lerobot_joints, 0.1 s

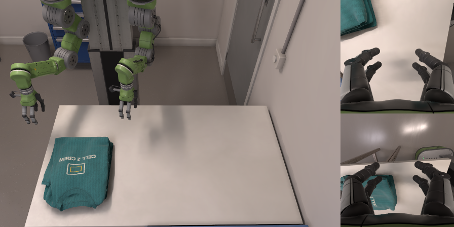R joints 26 -37 76 81 123 150 -80, 397 -332 152, 13 1 -99, -99 9 -13, 76, tips 18 -46 147, 18 46 147, -18 46 147, -18 -46 147. L joints -15 -43 72 95 109 158 110, 377 126 162, 13 0 -99, -96 26 -13, 77, tips 18 47 147, 18 -46 147, -18 -46 147, -18 46 147. Torso joints 736. Base. Camera 1429 271 1336, -66 4 -75, 3 100 3
{"right_j1.pos": 25.7, "right_j2.pos": -37.2, "right_j3.pos": 76.5, "right_j4.pos": 80.6, "right_j5.pos": 122.6, "right_j6.pos": 149.5, "right_j7.pos": -80.0, "right_grip.pos": 61, "right_thumb_x.pos": 18.4, "right_thumb_y.pos": -46.2, "right_thumb_z.pos": 146.6, "right_index_x.pos": 18.4, "right_index_y.pos": 46.2, "right_index_z.pos": 146.7, "right_middle_x.pos": -18.4, "right_middle_y.pos": 46.1, "right_middle_z.pos": 146.9, "right_ring_x.pos": -18.4, "right_ring_y.pos": -46.3, "right_ring_z.pos": 146.8, "left_j1.pos": -15.2, "left_j2.pos": -43.1, "left_j3.pos": 72.3, "left_j4.pos": 94.6, "left_j5.pos": 108.8, "left_j6.pos": 158.2, "left_j7.pos": 110.1, "left_grip.pos": 61, "left_thumb_x.pos": 18.4, "left_thumb_y.pos": 46.8, "left_thumb_z.pos": 146.7, "left_index_x.pos": 18.4, "left_index_y.pos": -46.4, "left_index_z.pos": 146.8, "left_middle_x.pos": -18.4, "left_middle_y.pos": -46.2, "left_middle_z.pos": 147.1, "left_ring_x.pos": -18.4, "left_ring_y.pos": 45.9, "left_ring_z.pos": 146.8, "t1.pos": 736.5, "forward.pos": 0.0, "left.pos": 0.0, "turn_left.pos": 0.0}

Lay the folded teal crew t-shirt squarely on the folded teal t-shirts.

{"right_j1.pos": 27.6, "right_j2.pos": -36.2, "right_j3.pos": 79.1, "right_j4.pos": 77.0, "right_j5.pos": 121.0, "right_j6.pos": 150.8, "right_j7.pos": -82.6, "right_grip.pos": 64, "right_thumb_x.pos": 18.4, "right_thumb_y.pos": -47.2, "right_thumb_z.pos": 146.6, "right_index_x.pos": 18.4, "right_index_y.pos": 47.2, "right_index_z.pos": 146.7, "right_middle_x.pos": -18.4, "right_middle_y.pos": 47.1, "right_middle_z.pos": 146.9, "right_ring_x.pos": -18.4, "right_ring_y.pos": -47.3, "right_ring_z.pos": 146.8, "left_j1.pos": -11.9, "left_j2.pos": -46.5, "left_j3.pos": 77.7, "left_j4.pos": 92.1, "left_j5.pos": 108.1, "left_j6.pos": 159.4, "left_j7.pos": 104.0, "left_grip.pos": 64, "left_thumb_x.pos": 18.4, "left_thumb_y.pos": 47.8, "left_thumb_z.pos": 146.7, "left_index_x.pos": 18.4, "left_index_y.pos": -47.4, "left_index_z.pos": 146.8, "left_middle_x.pos": -18.4, "left_middle_y.pos": -47.2, "left_middle_z.pos": 147.1, "left_ring_x.pos": -18.4, "left_ring_y.pos": 46.9, "left_ring_z.pos": 146.8, "t1.pos": 736.5, "forward.pos": 0.0, "left.pos": 0.1, "turn_left.pos": 0.0}
